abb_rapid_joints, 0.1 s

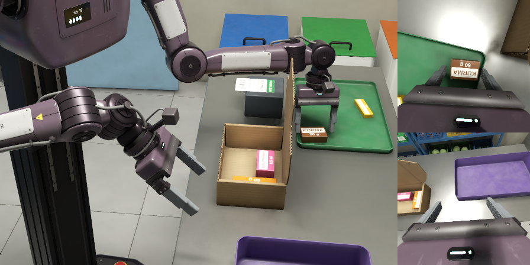R joints 26 49 -42 123 -47 -43 80, 491 -78 229, 59 39 -71, 55 -83 0, 110. L joints 17 3 56 77 -8 -93 -94, 420 513 36, 14 -16 -98, -74 -67 0, 84. Torso joints 890. Base. Camera 1061 -741 944, -54 63 -56, 76 65 0
T_ROB_R: MoveAbsJ [26.1,49.1,-42.5,123.3,-47.2,-42.5,80.4], vmax, fine, tool0;
T_ROB_R: g_MoveTo 110.0;
T_ROB_L: MoveAbsJ [17.2,3.4,55.6,77.4,-7.7,-92.6,-94.4], vmax, fine, tool0;
T_ROB_L: g_MoveTo 84.2;
Set_torso [890.4];
Set_base [0.0,0.0,0.0];

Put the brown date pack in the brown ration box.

T_ROB_L: MoveAbsJ [17.5,4.0,55.4,76.1,-7.7,-91.9,-94.3], vmax, fine, tool0;
Set_base [-0.2,0.1,0.0];
